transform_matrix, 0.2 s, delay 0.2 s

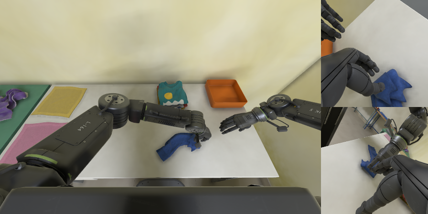R 364 -343 892, -3 17 -98, -17 97 17, 81, tips 13 -11 103, 18 89 104, 3 90 105, -10 90 102, -24 88 86. L 345 -198 827, -3 17 -98, -17 97 18, 23, tips 13 -22 105, 18 -57 105, 3 -57 105, -10 -58 103, -23 -60 92. Base. Head 0 54. Camera 126 -3 1423, 58 0 -81, 0 -100 0
right matrix: -0.985 -0.168 -0.031 0.364 -0.171 0.970 0.171 -0.343 0.002 0.174 -0.985 0.892; gripper: 0.081; thumb: 0.013 -0.011 0.103; index: 0.018 0.089 0.104; middle: 0.003 0.090 0.105; ring: -0.010 0.090 0.102; little: -0.024 0.088 0.086
left matrix: -0.986 -0.166 -0.030 0.345 -0.169 0.971 0.172 -0.198 0.001 0.175 -0.985 0.827; gripper: 0.023; thumb: 0.013 -0.022 0.105; index: 0.018 -0.057 0.105; middle: 0.003 -0.057 0.105; ring: -0.010 -0.058 0.103; little: -0.023 -0.060 0.092
base: 0.000 0.000 0.000
head: -0.002 0.948

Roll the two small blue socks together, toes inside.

right thumb: 0.013 -0.010 0.103; middle: 0.003 0.089 0.105; little: -0.024 0.087 0.086
left matrix: -0.986 -0.166 -0.030 0.345 -0.169 0.971 0.172 -0.198 0.001 0.175 -0.985 0.812; thumb: 0.013 -0.021 0.105; middle: 0.003 -0.058 0.105; ring: -0.010 -0.058 0.102
